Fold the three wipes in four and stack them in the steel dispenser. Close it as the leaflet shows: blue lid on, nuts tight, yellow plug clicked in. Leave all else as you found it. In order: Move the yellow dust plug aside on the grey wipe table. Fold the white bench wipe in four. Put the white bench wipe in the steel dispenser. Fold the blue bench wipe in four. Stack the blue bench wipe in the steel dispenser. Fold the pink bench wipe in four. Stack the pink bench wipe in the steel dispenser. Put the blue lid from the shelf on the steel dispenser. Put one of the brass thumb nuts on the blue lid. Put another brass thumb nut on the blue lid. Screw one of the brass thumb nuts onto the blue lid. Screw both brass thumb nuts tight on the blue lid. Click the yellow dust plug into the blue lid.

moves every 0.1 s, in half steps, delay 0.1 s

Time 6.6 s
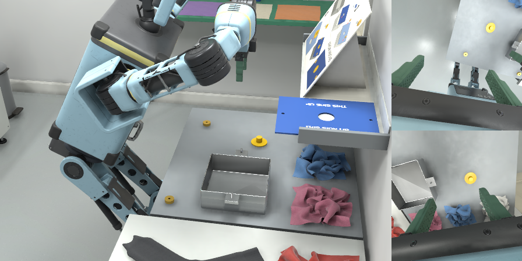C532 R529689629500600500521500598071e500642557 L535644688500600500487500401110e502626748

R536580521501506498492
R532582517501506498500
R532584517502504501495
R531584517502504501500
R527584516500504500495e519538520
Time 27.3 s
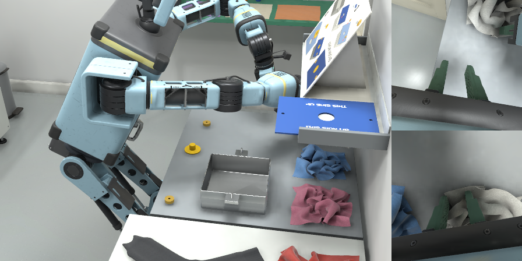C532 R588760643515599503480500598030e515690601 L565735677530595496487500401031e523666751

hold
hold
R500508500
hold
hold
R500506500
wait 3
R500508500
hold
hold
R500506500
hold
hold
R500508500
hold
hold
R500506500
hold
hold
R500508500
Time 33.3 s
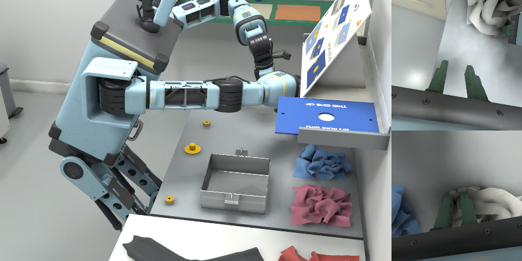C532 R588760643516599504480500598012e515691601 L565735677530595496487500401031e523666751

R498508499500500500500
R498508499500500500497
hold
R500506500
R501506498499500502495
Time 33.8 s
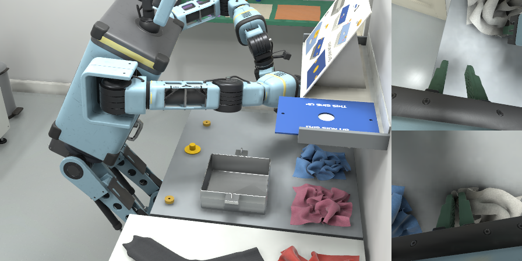C532 R588760643516599503480500598009e516690601 L565735677530595496487500401031e523666751

hold
R500508500500500500500
hold
hold
hold
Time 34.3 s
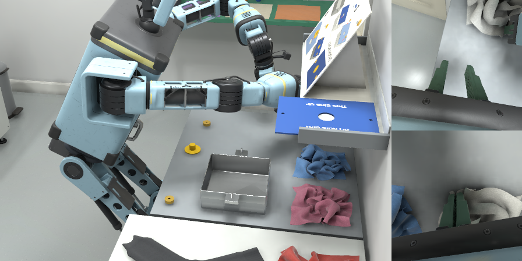C532 R588760643516599503480500598002e515691601 L565735677530595496487500401031e523666751

hold
R500506500
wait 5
R500508500
hold
hold
R500506500
hold
hold
hold
R501508498
hold
hold
R500506500
hold
hold
R500508500
hold
hold
R500506500
hold
hold
hold
R501508498
hold
hold
R500506500
hold
hold
R500508500
hold
hold
R500506500
hold
hold
R501508498
hold
hold
R500506500
hold
hold
hold
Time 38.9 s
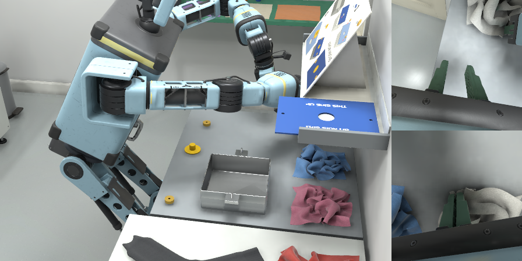C532 R588760643516599503480500598002e515690601 L565735677530595496487500401031e523666751

R501508498
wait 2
R496500499500502500500
R491498495500504500500
R484494491499508502500
R476488489499512502500
R470486487498512499500
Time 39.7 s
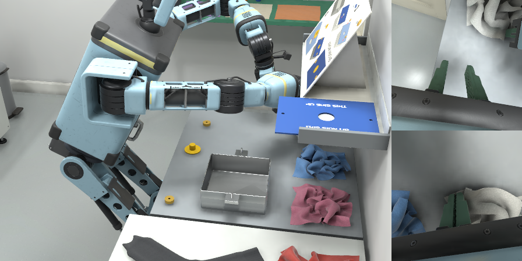C532 R585758642515599502486500599002e517688594 L565735677530595496487500401031e523666751

R469490483498514499500
R469492479500514500500
R467494476501514498500
R467494476501514498500
R467496476500512500500
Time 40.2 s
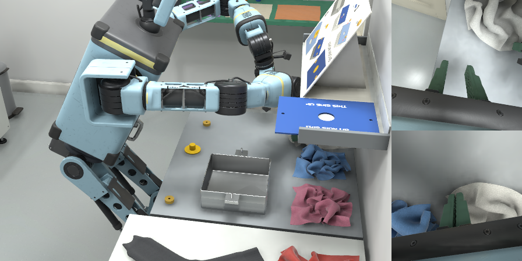C532 R577756636517599500498501600002e517683583 L565735677530595496487500401031e523666751

R470498475500512500500
R470498475500514500500
R471498477500514500500
R473500478500514500500
R473500478500514500500
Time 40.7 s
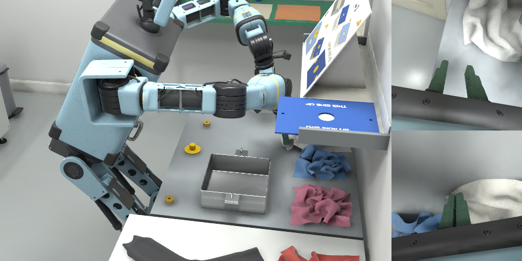C532 R569756630517598498510500599002e515679572 L565735677530595496487500401031e523666751

R473500478500514500500
R475500478499514502500
R475500478499516502500
R479500479500514500500
R480500482500512500500
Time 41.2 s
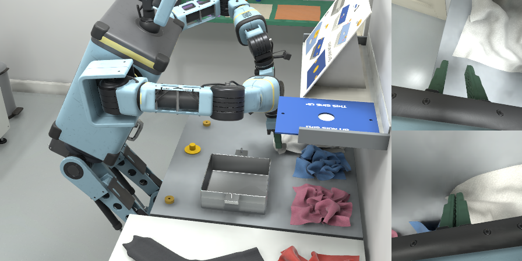C532 R561756623517598495525501597002e513676563 L565735677530595496487500401031e523666751

R485500487500510500500
R492500492500506500500
R497500495
hold
hold
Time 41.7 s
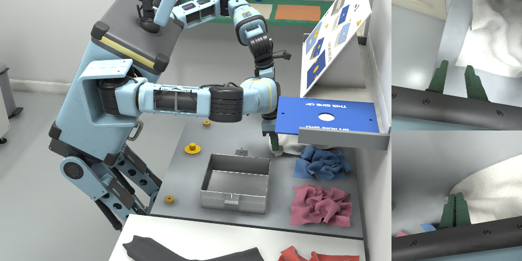C532 R559755621517598494530500595002e512676561 L565735677530595496487500401031e523666751

L500502500500504500500
L501504498502510501500
L501508498503518503500
L501512496505524504500
L501512496505528504500
L501514496505530504500
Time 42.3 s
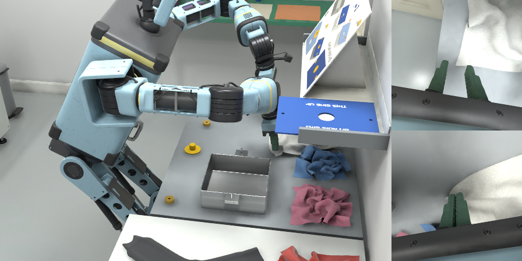C532 R559755621517598494530500595002e512676561 L565737677528596495474502403031e523667751

L501514496505530504500
L501514496505530505500
L502514494505532505500e504502495
L502514494505532504500e505502491
L499512496505530504500e504504493
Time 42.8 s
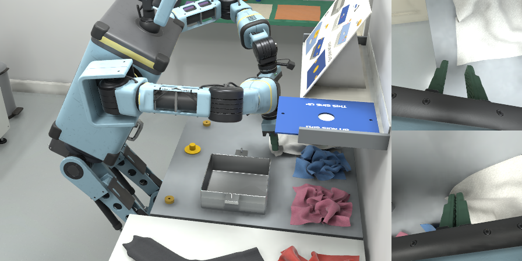C532 R559755621516598494530500595002e512676561 L565741675522597492447505415031e524669750

L499512496505530504500e504506495
L501514496505530504500e504506495
L501516496505530504500
L501514496505532504500
L501512498505532504500
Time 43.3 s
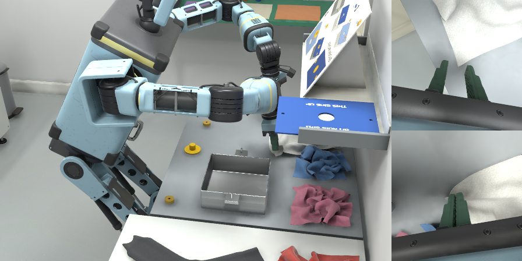C532 R559755621517598494530500595002e512676561 L565745674516598491425507434031e525671748

L501514498505530505500
L501514496505530505500
L503514497505530504500
L501514498505530504500
L501514498505530504500e506502485
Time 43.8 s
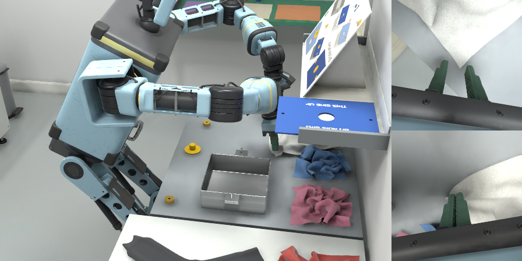C532 R559755621516598494530500595002e512676561 L566748674510599492409506460031e527673745

L501512496505532504500
L501512496505532504500
L501514498505530504500
L502514499505530504500
L501514498505530504500
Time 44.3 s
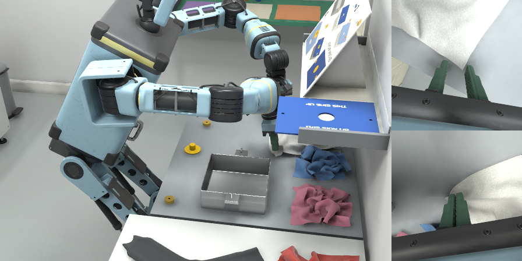C532 R559755621516598494530500595002e512676561 L566752673504600495401504489031e529675741

L501514498505528504500
L501512498505526504500
L502508499503520503500
L501504498502512501500
L500502500502506501500
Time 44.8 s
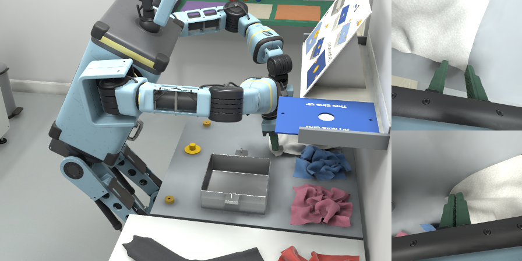C532 R559755621516598494530500595002e512676561 L566755672500600499401500514031e530678737

Le501494496
hold
hold
hold
L500502500
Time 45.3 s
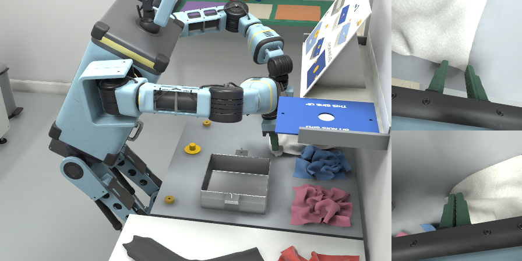C532 R559755621517598494530500595002e512676561 L566756672500600500401500517031e530677737

hold
L501506498
L501508498
L499508498498500499500
L498508499
